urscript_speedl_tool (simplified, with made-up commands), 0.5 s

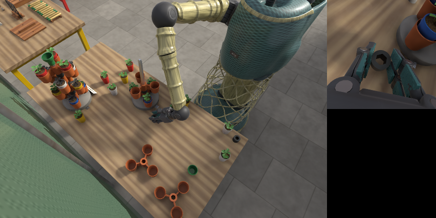R -56 1067 567, -67 70 27, 38 1 92, 36. Base. Camera 1129, 0 86 50, 100 0 0

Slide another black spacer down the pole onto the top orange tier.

speedl(in_tool([0.162, 0.031, -0.129, 0.06, -0.02, -0.06]), a=5)
rq_move(194)
set_base([0.000, 0.000, 0.000])
